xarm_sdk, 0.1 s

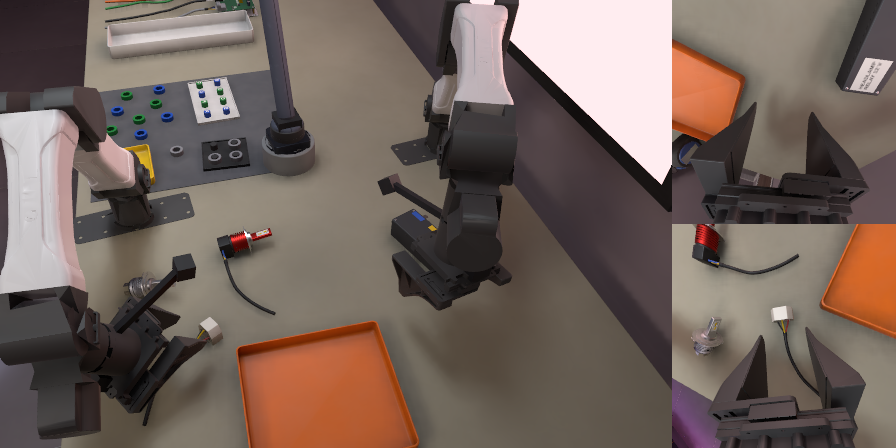R 371 -259 52, -30 48 -83, 89 45 -6, 54. L 420 67 75, 6 -9 -99, -14 99 -10, 68. Camera 878 -241 699, -67 26 -69, 36 93 1
right.set_servo_cartesian([371.1, -258.9, 51.8, -175.8, -33.9, 114.3])
right.set_gripper_position(612)
left.set_servo_cartesian([420.1, 67.5, 75.1, -174.5, 2.4, -171.5])
left.set_gripper_position(771)

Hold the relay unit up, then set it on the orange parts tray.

right.set_servo_cartesian([365.1, -252.7, 40.2, -177.0, -35.8, 114.5])
left.set_servo_cartesian([405.3, 80.5, 66.8, -175.9, -0.2, -170.7])
